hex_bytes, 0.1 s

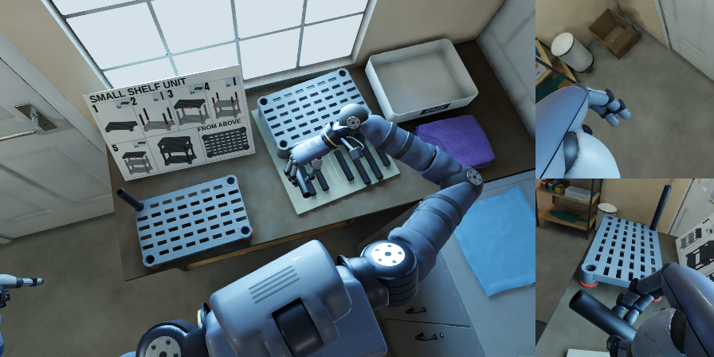R 89 939 330, -10 90 -43, -98 -16 -11, 17, tips 15 29 124, 24 61 125, 7 61 125, -10 43 56, -22 42 51. L -559 839 49, 20 97 14, 97 -21 7, 73, tips 15 -3 124, 24 -90 126, 6 -91 125, -10 -40 67, -21 -39 59. Base. Camera 1976, 0 94 34, 100 0 0

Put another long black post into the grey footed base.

86D8F68047B48B9864F9C8008008008008008008008008008008008008008008008008008008008008003EC800800800800800800800800800800800800800800800800800800
